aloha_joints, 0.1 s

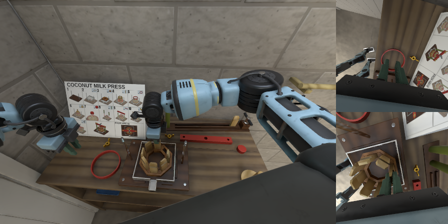R joints 103 21 -103 95 85 -76 5, 463 -61 124, 0 1 -100, 94 -35 0, 7. L joints 119 45 -116 103 -86 73 -56, 479 252 172, -1 2 -100, 94 -35 -2, 18. Torso joints 475. Base. Head -16 45. Camera 144 -22 618, 68 -19 -71, -27 -96 0
[2.077, 0.790, -2.019, 1.792, -1.494, 1.270, -0.970, 0.16, 1.802, 0.360, -1.791, 1.651, 1.486, -1.328, 0.096, 0.06, 0.475, 0.000, 0.000, 0.000, -0.278, 0.785]

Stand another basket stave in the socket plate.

[2.077, 0.790, -2.019, 1.792, -1.494, 1.270, -0.970, 0.16, 1.793, 0.359, -1.795, 1.647, 1.479, -1.322, 0.095, 0.00, 0.475, 0.000, 0.000, 0.000, -0.278, 0.784]
